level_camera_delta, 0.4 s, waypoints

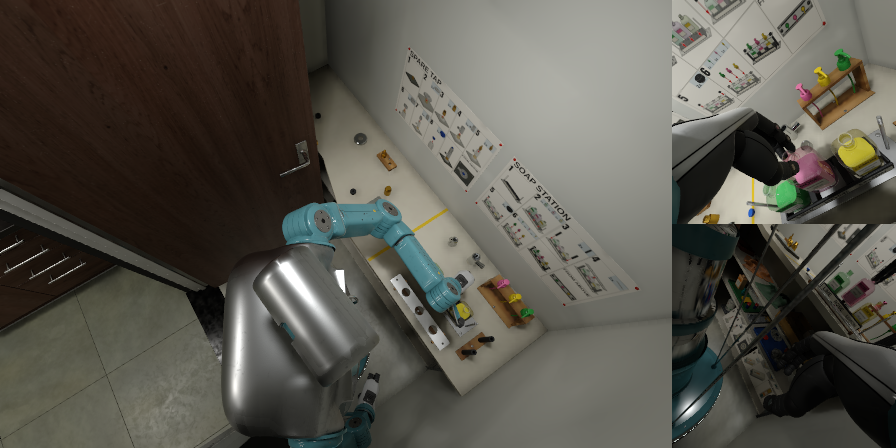R 84 1373 -111, 2 100 3, 49 -3 87, 44, tips 15 18 124, 24 76 125, 6 76 125. L 363 1150 203, 3 100 2, -78 4 -63, 12, tips 15 -33 124, 24 -59 126, 7 -60 125. Base. Camera 2169, -2 94 34, 100 2 0

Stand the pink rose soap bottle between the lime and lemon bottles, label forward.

R500500500500500500501t500500500i500500500m500500500 L498502498500500500488t501482494i498510496m499509496
